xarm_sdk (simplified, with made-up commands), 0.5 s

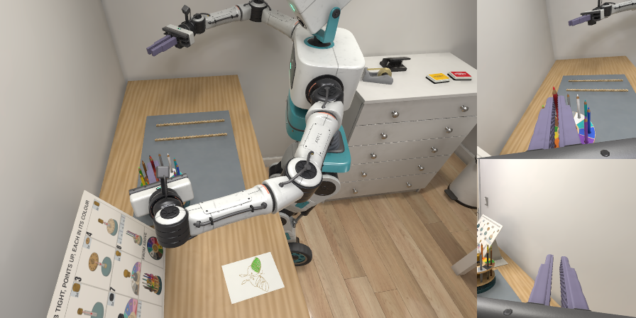R 671 -14 1181, 50 86 -10, 87 -50 1, 13. L 515 492 1102, 47 -82 -31, -87 -50 0, 7. Base. Camera 248 961 1640, 6 -70 -71, -99 -11 2
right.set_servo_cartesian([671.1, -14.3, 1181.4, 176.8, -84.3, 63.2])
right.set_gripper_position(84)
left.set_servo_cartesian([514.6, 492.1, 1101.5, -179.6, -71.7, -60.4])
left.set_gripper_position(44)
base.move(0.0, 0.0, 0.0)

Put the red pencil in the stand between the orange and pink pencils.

right.set_servo_cartesian([671.0, -14.6, 1181.2, 177.1, -84.3, 62.9])
left.set_servo_cartesian([514.2, 492.7, 1092.7, -179.6, -71.7, -60.3])
left.set_gripper_position(0)
